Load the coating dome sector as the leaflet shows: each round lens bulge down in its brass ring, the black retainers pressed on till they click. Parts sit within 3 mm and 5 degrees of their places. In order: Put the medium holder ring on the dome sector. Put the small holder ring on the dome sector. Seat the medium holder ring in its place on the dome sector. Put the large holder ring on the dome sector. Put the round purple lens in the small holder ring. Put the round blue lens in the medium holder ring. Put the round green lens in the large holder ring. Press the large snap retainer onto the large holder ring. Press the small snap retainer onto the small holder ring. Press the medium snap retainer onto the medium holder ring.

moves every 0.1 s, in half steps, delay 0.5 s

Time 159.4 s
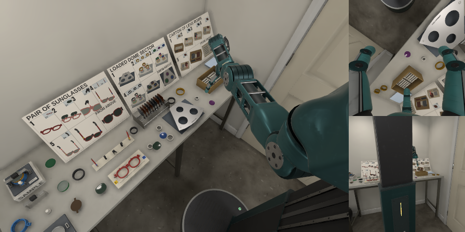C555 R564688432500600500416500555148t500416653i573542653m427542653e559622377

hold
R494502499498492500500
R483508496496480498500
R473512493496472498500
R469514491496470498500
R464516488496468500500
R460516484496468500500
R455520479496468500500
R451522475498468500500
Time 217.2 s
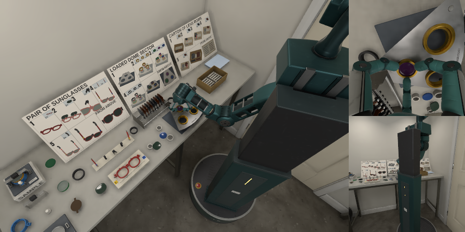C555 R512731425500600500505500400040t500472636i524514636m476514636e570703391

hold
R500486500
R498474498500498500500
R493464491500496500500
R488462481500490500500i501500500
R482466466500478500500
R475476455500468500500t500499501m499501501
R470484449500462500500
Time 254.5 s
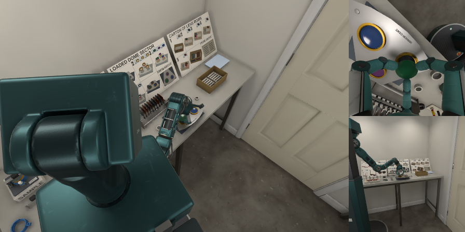C555 R516727404500600500445500416043t500470636i526515636m474515636e485689330

Rt500498500i502501500m498501500
Rt500497501i502501501m497501501
Rt500498501m498501500
R500498500t500496504i503502504m497502504
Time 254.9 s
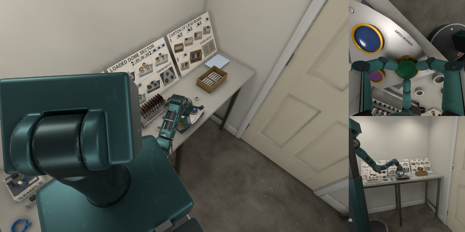C555 R516731404500600500445500416043t500470636i526515636m474515636e485689329

R500496500t500496504i503502504
R500496500i503502504
Rm499501502
Rt500501500i502501502
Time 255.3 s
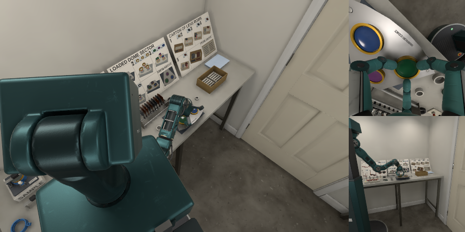C555 R516731405500600500445500416047t500468637i527516636m472516637e485689329

Rt500501500i502501502
R500502498i503501502
hold
hold
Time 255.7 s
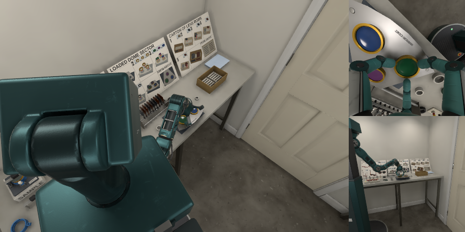C555 R516730405500600500445500416054t500464641i529517640m470518640e485689329

R500492500i500500499
R500480500
R500472500
R500468502
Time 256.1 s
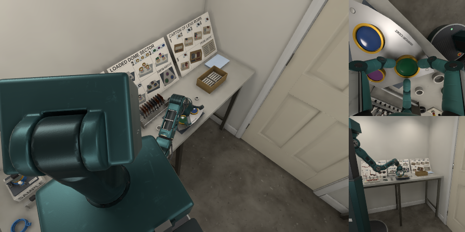C555 R516730404500600500445500416054t500465641i531518641m469518641e485689329

R500476500
hold
R500498500
hold
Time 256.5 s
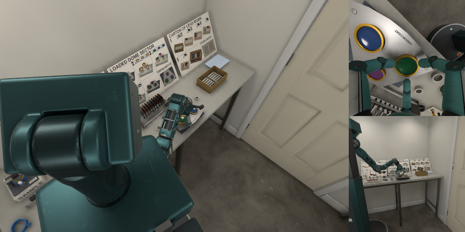C555 R516728404500600500445500416055t500465641i531518641m469518641e485689329

hold
Rt500497502i502501502m498501502
Rt500485509i512507509m488507509
Rt500471512i527516513m473516512
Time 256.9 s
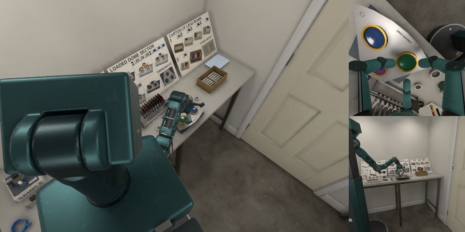C555 R516724404500600500445500416055t500465641i531518641m469518641e486688330

Rt500461509i536521509m464521509
Rt500467502i525515503m474515503
Rt500480499i516509499m483510499
hold
Rt500497499
Rt500499500
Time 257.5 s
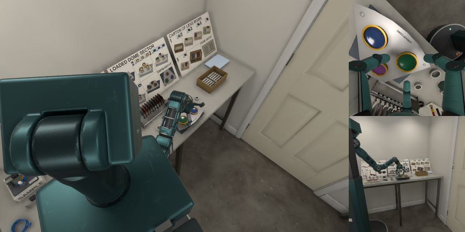C555 R516724404500600500445500416098t500443652i550529652m450529652e486688331

Rt500501500m501499500
R500486500t500512501i495497500m506497500
R500466500t500513500i490494500m510494500
R500440500500502500500t500511499m509495499
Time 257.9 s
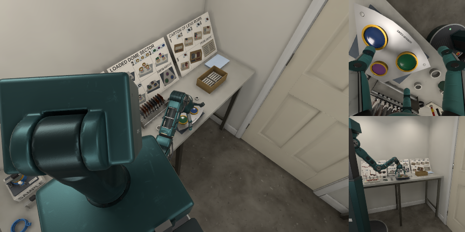C555 R516724404500600500445500416148t500416653i572542653m427542653e486688331

R500422500t500506499i491495499m509495499
R485416494t500505500i491495500m509495500
R462420484500498502500t500504500i491495500m510494500
R433444473500494502500t500505500i490494500m511494500
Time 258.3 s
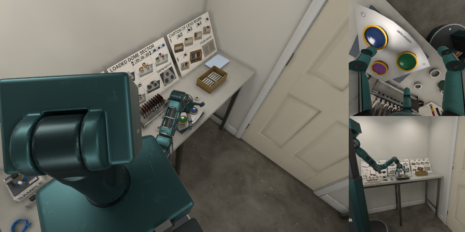C555 R516722404500600500445500416142t500423653i569540653m431540653e486688331

R408472466500486502500t500507500i490494500m510494500
R395494459500482502500t500508500i490494500m510494500
R391500458500480504500t500508500i490494500m510494500
R390502456498478504500t500508500i490494500m509495500
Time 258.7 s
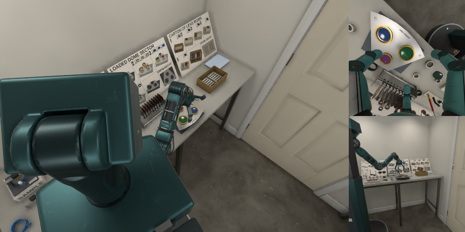C555 R513705403500600501445501417114t500433652i556532653m444532653e486684336

R390502456498476502500t500508500i496498500m504497500
R390502456500474502500t500508500i496498500m503498500
R390502456500474502500t500510500m502499500
R394502453498472502500t500502500i494496499m506497499
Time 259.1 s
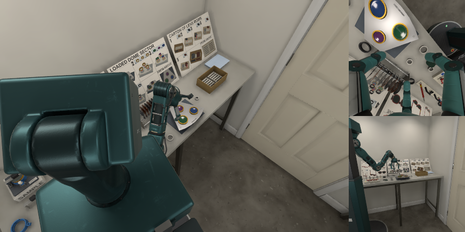C555 R496701397499600502453501412092t500441652i545526653m455526653e480688333

R396500451498470502500t500501500i499499500m501499500
R398500447500470502500t500501500i499499500m501499500
R397500445500470502500t500506499i496498499m504498499
R399502441502468504500t500502500i501501500m499501500
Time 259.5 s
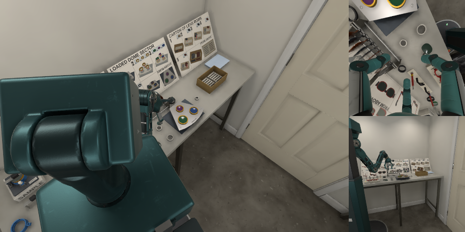C555 R473701388497600502469501405076t500451652i539522653m461522653e470693327

R401500441504466504500t500502500
R404500436504466504500
R406500436504464502500
R408502432502464502500
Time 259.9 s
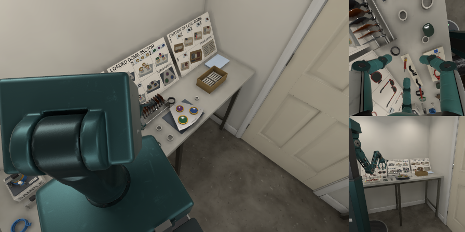C555 R452702377497600502489501401069t500454652i536521653m464521652e462696320

R408500432500464502500
R410500430500464502500
R409500428500462502500
R411500425498462500500
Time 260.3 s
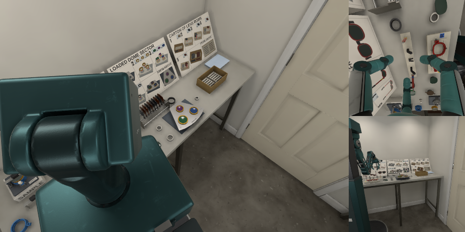C555 R432702364495600504513505401068t500457652i536521652m463521652e455699312

R411500427498464498500
R411502427496464496500
R411506427493466495500
R425530440495470492500
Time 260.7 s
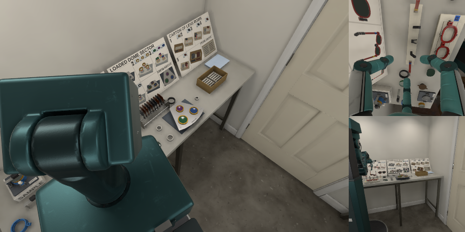C555 R413702350494600504538506408068t500457652i537521653m463521652e449700305

R447564458499474494500
R471594477502484496500
R491608491
R500600500500498502500
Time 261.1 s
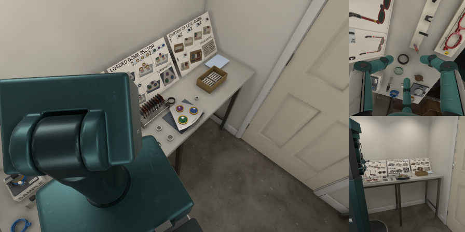C555 R392702333496600500563503422068t500457652i537521653m463521652e439698299

R504580502
R502550502
R502524502
R500506502
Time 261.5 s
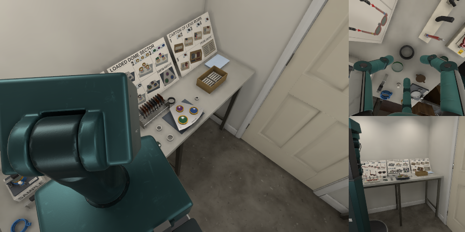C555 R384716327501600500572499431068t500457652i537521653m463521652e441700294

hold
hold
hold
R500516500
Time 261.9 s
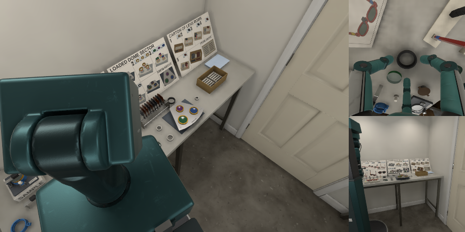C555 R385730326500600500573500432068t500457652i537521653m463521652e450703290

R500532500t500502500i499499500m501499500
R502540500t500504499i494497499m505497499
R500536500t500501500i499499500m501499500
R500522500t500504500i494497499m506497499
Rt500499501i502501501m499501501
Ri502501500
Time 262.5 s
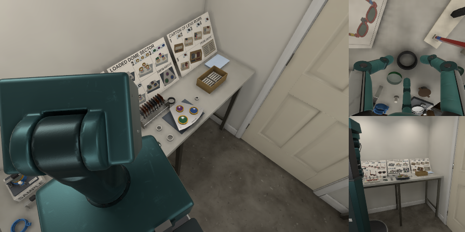C555 R385731327499600500573500431068t500457652i537521653m463521652e451703290

Rt500502500i499499500m501499500
Rt500505500i496498500m504498500
Rt500505500i496498500
Rt500505500i496498500m504498500
